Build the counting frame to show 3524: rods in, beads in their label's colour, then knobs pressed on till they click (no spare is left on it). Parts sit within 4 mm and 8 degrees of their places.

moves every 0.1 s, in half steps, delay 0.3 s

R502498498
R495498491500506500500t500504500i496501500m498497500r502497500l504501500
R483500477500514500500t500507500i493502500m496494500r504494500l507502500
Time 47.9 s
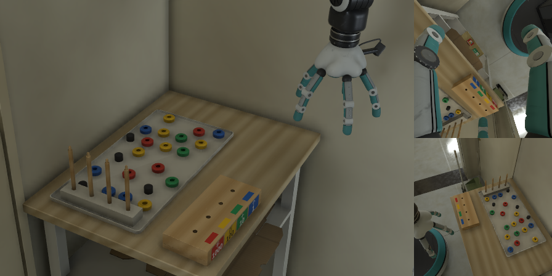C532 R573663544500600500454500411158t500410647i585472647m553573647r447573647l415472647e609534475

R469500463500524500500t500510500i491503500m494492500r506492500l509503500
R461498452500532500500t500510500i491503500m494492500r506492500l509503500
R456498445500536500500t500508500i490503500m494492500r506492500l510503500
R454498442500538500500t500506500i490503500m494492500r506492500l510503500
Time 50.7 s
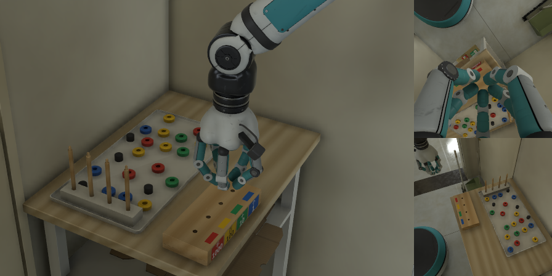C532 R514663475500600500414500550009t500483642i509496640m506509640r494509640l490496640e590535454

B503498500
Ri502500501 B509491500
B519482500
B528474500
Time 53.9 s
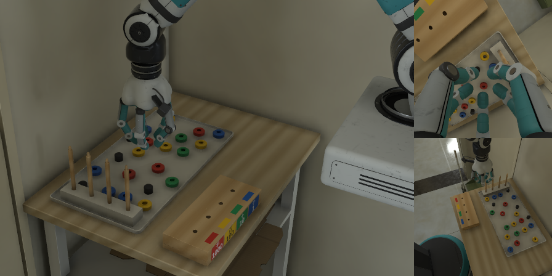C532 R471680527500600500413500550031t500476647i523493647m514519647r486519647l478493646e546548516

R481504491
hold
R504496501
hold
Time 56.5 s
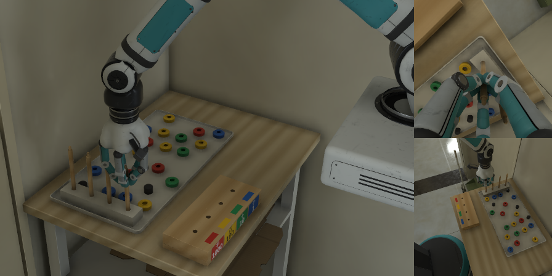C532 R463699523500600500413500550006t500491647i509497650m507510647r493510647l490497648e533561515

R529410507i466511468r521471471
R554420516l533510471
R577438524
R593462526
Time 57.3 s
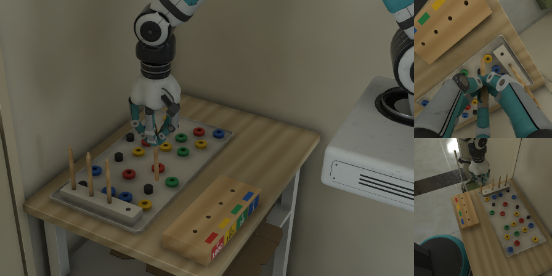C532 R485675529499600500413499550004t500492646i509498648m507508647r494509646l492498646e556540516

R603522530
R597528527
R589534524
R564534518i466511468m477472470
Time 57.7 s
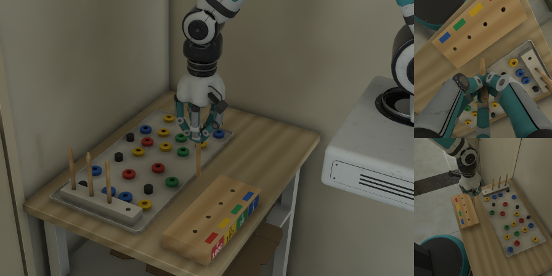C532 R504678535499600499413500550004t500492646i509498647m507508647r494509646l492498646e565536517

R539532512
R517520505
hold
R502498500
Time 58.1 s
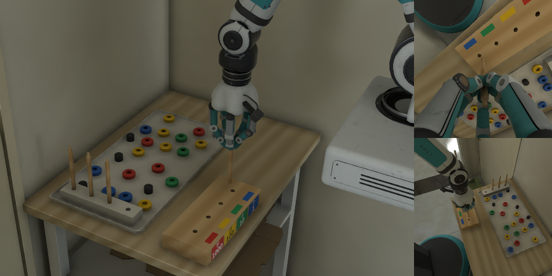C532 R521686539499600499413500550004t500492646i509498647m507509647r494509646l492498646e568535521

hold
hold
R502508500
R502518500
R502518500
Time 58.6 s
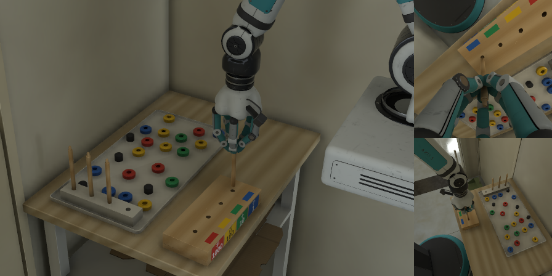C532 R521687540500600500413500550004t500492646i509498647m507509647r494509646l492498646e568535521

R502512502i466512468m476472469r522472471l532510472
R502508500
R502508500
hold
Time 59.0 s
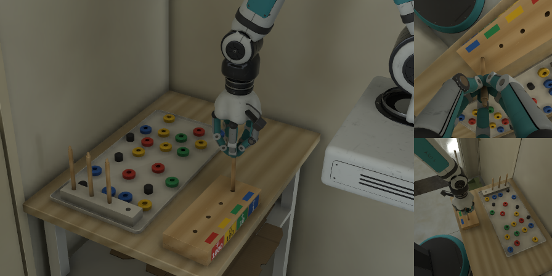C532 R521690540500600500413500550004t500492646i509498647m507509647r494509646l492498646e564537522

hold
hold
R504510501
R506520501
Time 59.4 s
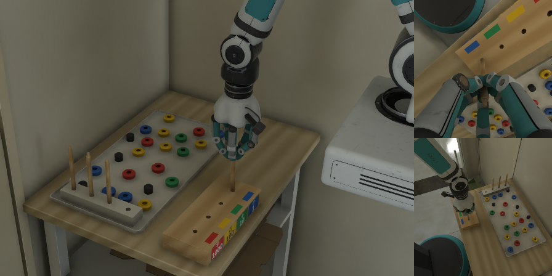C532 R521691540500600500413500550004t500493646i509498647m507509647r494509646l491498646e563537523

R506524501
R506520501
R504512501
hold
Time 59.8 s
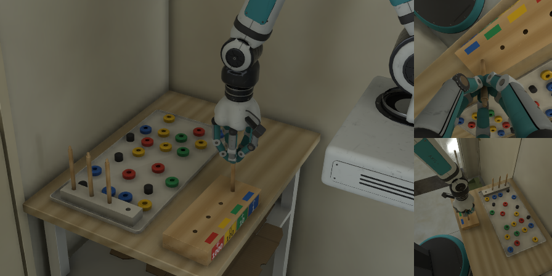C532 R522694540500600500413500550004t500492646i509498647m507509647r494509646l491498646e560539524

hold
Rt500520487i473510478m481478479r518478480l526508481
R502500500t500507496i490504494m493492494r507492494l509503494
Rt500499500i501500500m500500501r500499500l500500499
R504502501m500501500r499500500l499500500
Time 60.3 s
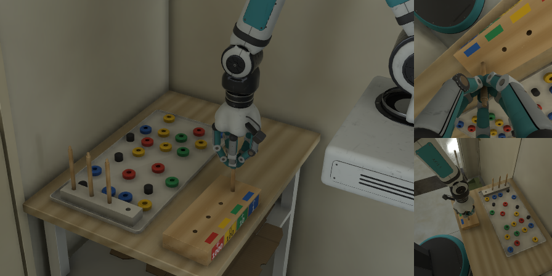C532 R522697540500600500413500550004t500492646i509498647m507509647r494509647l491498646e559540525

Rt500500499i500500499m500500499r500500499
R502496500t500500499i500500499m500500499r500500499
R502476500t500497499i502499499m501502499r499502499l498499499
R502452500t500492500i507497499m503505499r497505499l494498499
R500430500t500489500i509496499m506508498r494508499l489496499
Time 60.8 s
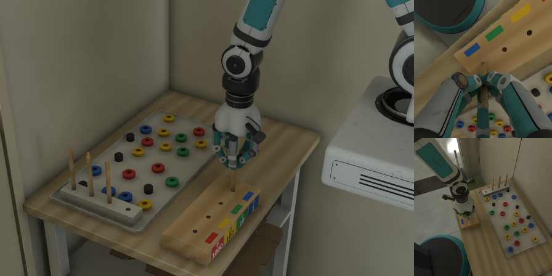C532 R522697540500600500413500550008t500490647i511497648m508511647r492511647l489497647e559540525

R492420499500498500500t500489501i510496500m506509500r493509501l489496501
R466432497m504505501r496506501
R438452493m501502501r499502501l497499501
R415476487t500499500
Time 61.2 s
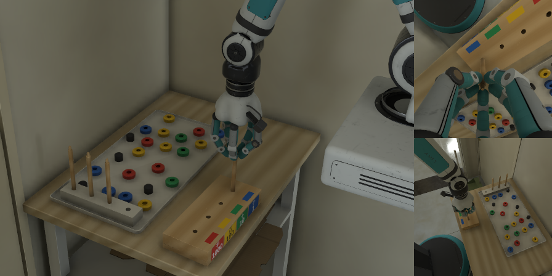C532 R521686539499600500413500550023t500481646i518495646m512516646r488516646l482495646e570534520

R401492485
R397504486
R399510486
R399516485
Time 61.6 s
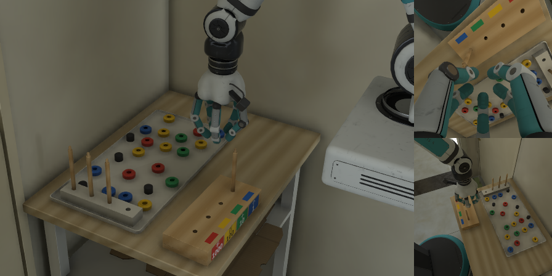C532 R507677537500600500413500549032t500476647i523493647m514520647r486520647l477493647e566536518

R399518485
R401518485
R401516485
R403514485
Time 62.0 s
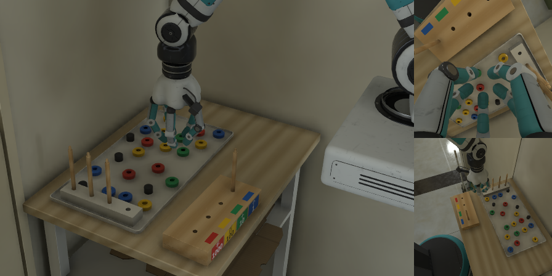C532 R484680534500600500413500549032t500476647i523493647m514520647r486520647l477493647e550545518

R409512486
R429508491
R451502492
R476498496
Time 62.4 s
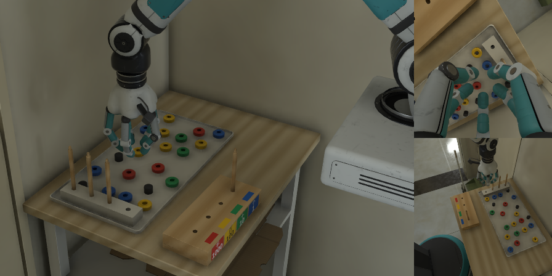C532 R462684530500600500413500549032t500476647i523493647m514520647r486520647l477493647e537556518

hold
hold
hold
R502524502t500502500i498501500m499499500r501498500l502500500
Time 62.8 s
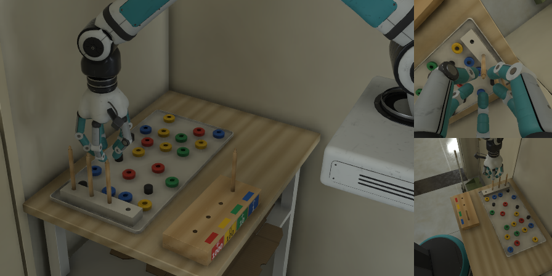C532 R452685529500600500413500549032t500476647i523493647m514520647r486520647l477493647e533561517

R502550502t500505500i495502500m497496500r503495500l505501500
R504560503t500505500l505502500
R504552503t500505500i494502500m497496500r503495500l505502500
R504534501t500505500i494501500m497496500r504495500l505502500
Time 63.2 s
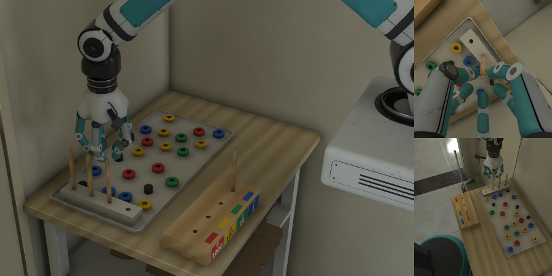C532 R452688529500600500413500549030t500477647i522493647m514519647r486519647l478493647e531564518

R502518500t500505500i494501500m497496500r504495500l506502500
Rt500505500i494502500m497495500r504495500l506502500
Rt500505499i494502499m497495499r504495499l506502499
Rt500506499i494502499m497495499r504495499l506502499
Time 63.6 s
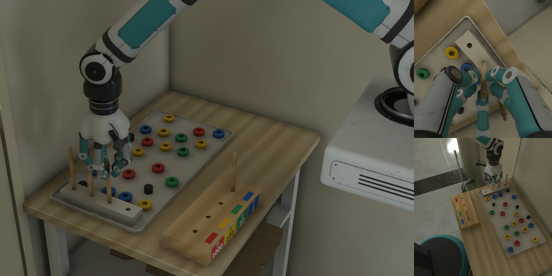C532 R452698529500600500413500549017t500484647i516495647m510514647r490513647l484495647e528568518

Rt500505500m497496500r503495501l506502500
Rt500500499i499500499m497496500r501499499l501500499
R504496501t500509494i485505490m491489491r510486489l514504490
R504478501t500519487i472509479m484478480r517476477l527509479
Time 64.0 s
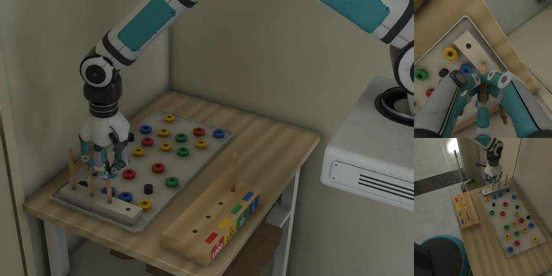C532 R452699529500600500413500549007t500489647i511496648m508510647r493510648l489497648e528568518

R502454500t500526481i465512469m480472470r522470468l534512469
R506434501m480473472r521471469
R516424500t500524482i466511470l533511471
R540428500
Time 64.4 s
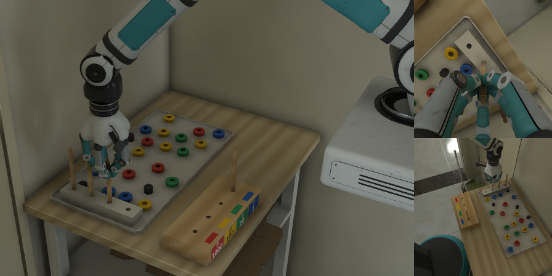C532 R452696529500600500413500549003t500490646i510497647m506508646r495508647l491497646e530565518

R565440500i466510470l533510471
R585456499
R595470498
R600482497500500498500
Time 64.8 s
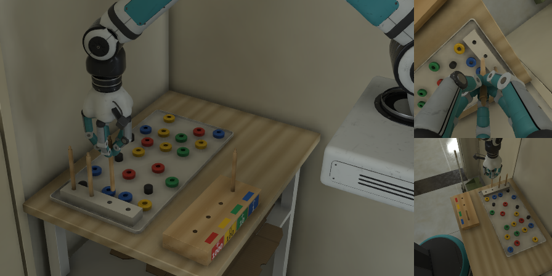C532 R458681529499600500413500549003t500490646i510497646m506508646r495508647l491497646e540553517

R602490497
R604498498
R603504500
R601510499
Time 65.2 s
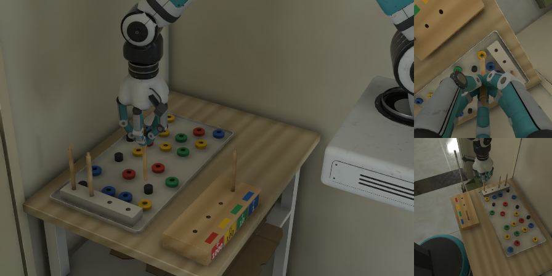C532 R478676528499600500413499549003t500490646i510497646m506508646r495508647l491497646e553542516

R599516499m481473471
R591526498
R579532498
R553536498
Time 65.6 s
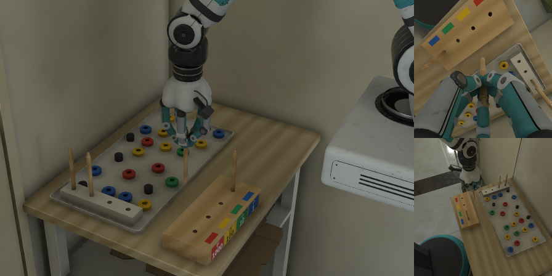C532 R500677528499600500413500549003t500490646i510497646m506508646r495508647l491497646e565535515

R528534500
R512522502i466509471
hold
hold
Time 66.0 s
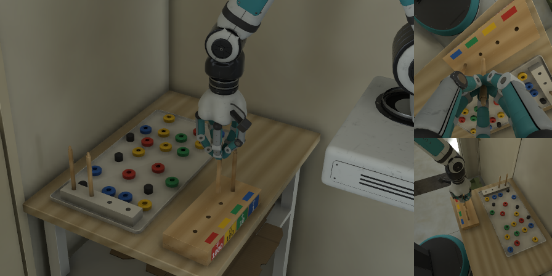C532 R514685527500600500413500549003t500490646i510497646m506508646r495508647l491497646e565535516

hold
R502508500
R502516500
R502516500
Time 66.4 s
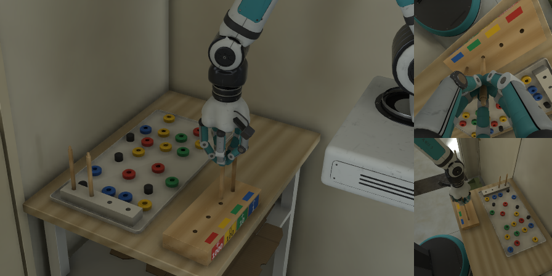C532 R515687527500600500413500549003t500490646i510497646m506508646r495508647l491497646e564536516

R502512502
R502510502
R504508501
hold
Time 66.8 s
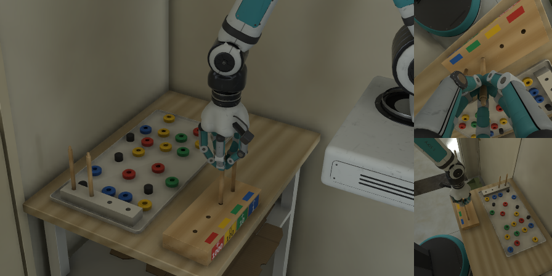C532 R514690527500600500413500549003t500490646i510497646m506508646r495508647l491497646e561537517

R502500500
hold
hold
R504508503
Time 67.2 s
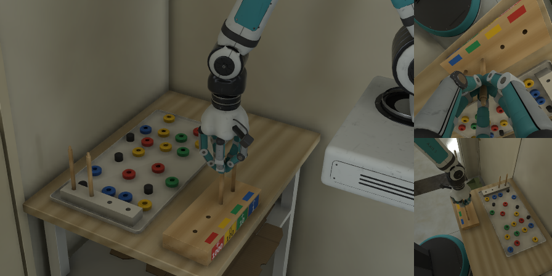C532 R514692527500600500413500549003t500490646i510497646m506508646r495508647l491497646e560538517

R504520503
R504524503
R502520502
R502510500
hold
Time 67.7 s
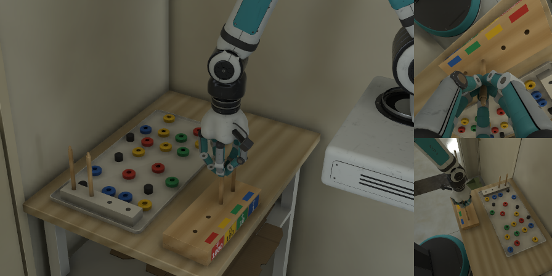C532 R515695528500600500413500549003t500490646i510497646m506508646r495508647l491497646e557540518

hold
hold
R502500502t500513493i481504488m490484488r511483487l518505488
R502502502t500499500i499500500m500499500r500499500l501500500
Ri501500500m500501500r500501500l499500500
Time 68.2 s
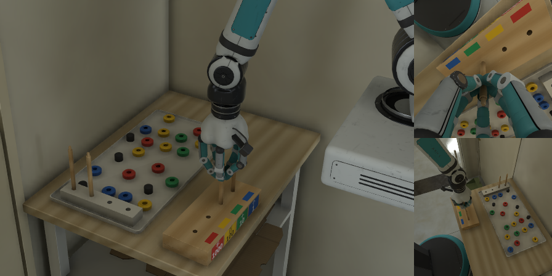C532 R515697527500600500413500549003t500490646i510497646m506508646r495508647l491497646e555541518

hold
Rt500500499i500500499m500500499r500500499l500500499
R502496500t500499499i500500499m500500499r500500499l500500499
R504476501t500496499i504498499m503503499r497504499l496498499
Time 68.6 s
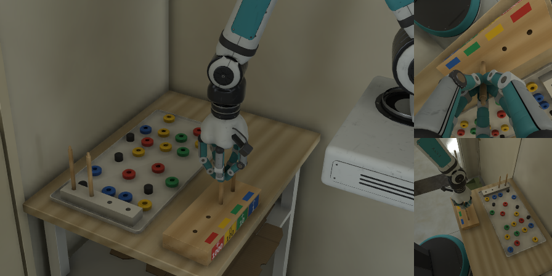C532 R515697528500600500413500549007t500488646i512496647m507510647r494509648l489497647e555541518

R502450500t500491500i509497499m505507499r493509499l490497499
R490430502t500488501i511496500m507509500r492510500l488496500
R473422504t500492501i508498500m505507501r495507500l491497501
R446432506l496499501
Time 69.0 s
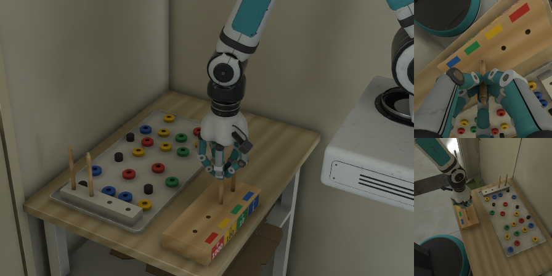C532 R514694528500600500413500549012t500485645i514495646m508511646r492511647l487496646e557540518

R422450508
R407474510
R401492511
R399504513
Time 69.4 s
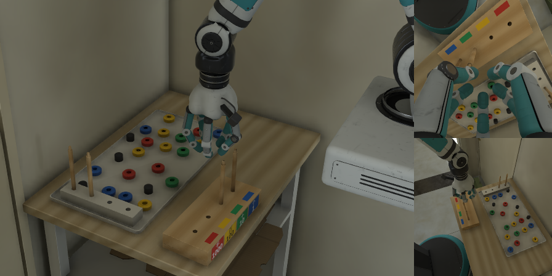C532 R506679528500600500413500549031t500476647i523493646m514519646r486519646l477493646e566535515

R399510513
R399514511
R399516511
R401518511
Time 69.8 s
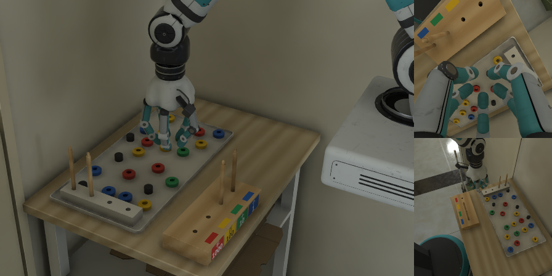C532 R481678531501600500413501550032t500476647i523493646m514519646r486520646l477493647e551543517

R403518511
R405516510
R412514509500498502500
R430508507
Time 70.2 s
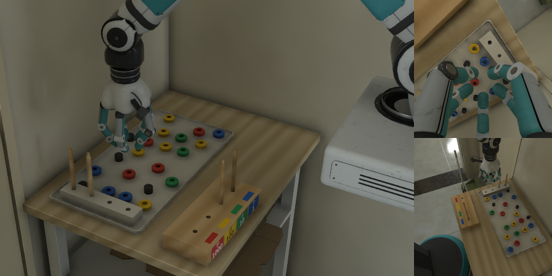C532 R458682533501600500413501549032t500476647i523493646m514519646r486520646l477493647e537557519

R450502507
R475498504
hold
hold
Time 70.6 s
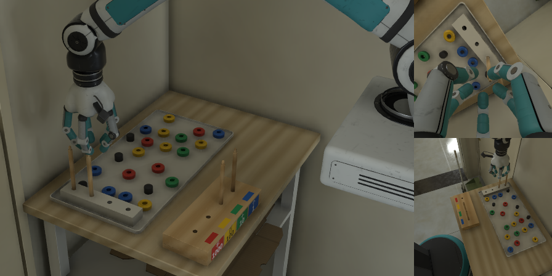C532 R443685535501600500413501549032t500476647i523493646m514519646r486520646l477493647e529567520

hold
R502524502t500502500m499499500r500499500l502500500
R502552502t500505500i496501500m497497500r502496500l505501500
R502562500t500505500
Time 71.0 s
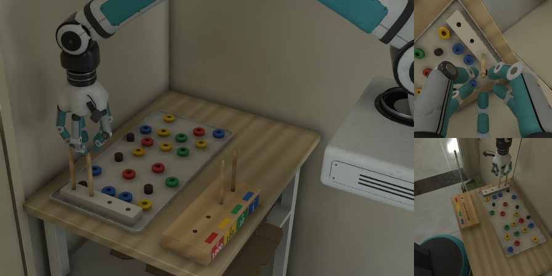C532 R441685535500600500413500549032t500476647i523493646m514519646r486520646l477493647e528569520

R502550500t500505500m497496500r503496500l505502500
R504534501t500505500i496501500m497496500r503496500l505502500
R504518501t500505500i496501500m497496500r503496500l505502500
Rt500505500m497496500r503496500l505502500
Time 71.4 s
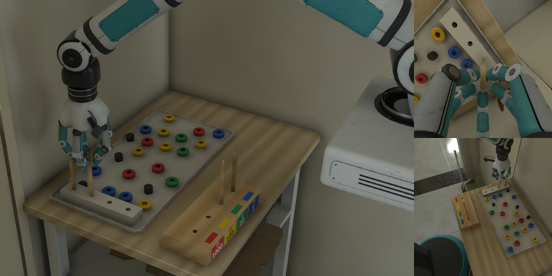C532 R441696535500600500413500549023t500481647i520494646m511516646r488516646l482494647e524576521

R502500500t500505500i496501500m497496500r503496500l505502500
Rt500505500i496501501m497496500r503496500l506502500
Rt500505500i496501501m497496500r503496500l506502500
Ri495502500m499499500r503495500l508502501
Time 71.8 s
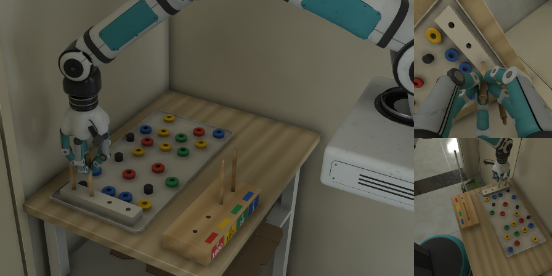C532 R441699535500600500413500549013t500486647i516495646m509512647r491512647l487496647e523577521

R504494501t500500499i494502499r501499499l502500498
R504476501i493502499l501500497
R504452501t500507496i492502495m494492495r506492495l511504494
R506438501t500517491i480506486m487481486r514481486l525508486
